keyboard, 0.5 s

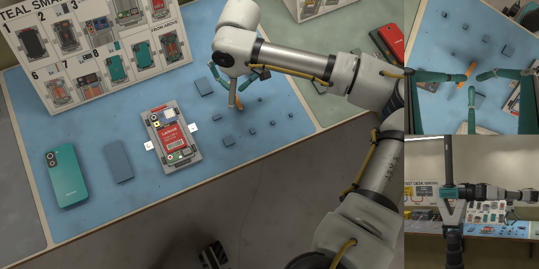R 78 964 475, 3 100 -10, -93 -1 -36, 22, tips 0 -17 168, 15 9 168, -15 9 167. Base. Camera 993, -1 93 36, 100 1 0

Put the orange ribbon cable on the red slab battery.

> f3 w1
